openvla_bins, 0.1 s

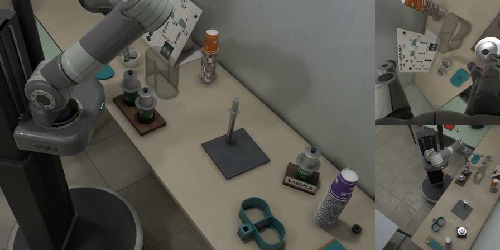R -201 -366 1552, 35 17 92, -45 90 1, 152, tips 0 -108 166, 30 117 164, 0 87 178, -30 108 169. Base. Camera 1217, 6 -69 -73

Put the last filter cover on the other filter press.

126 118 120 128 128 128 255 128 128 128 128 128 128 128 128 128 128 128 128 128 128 128
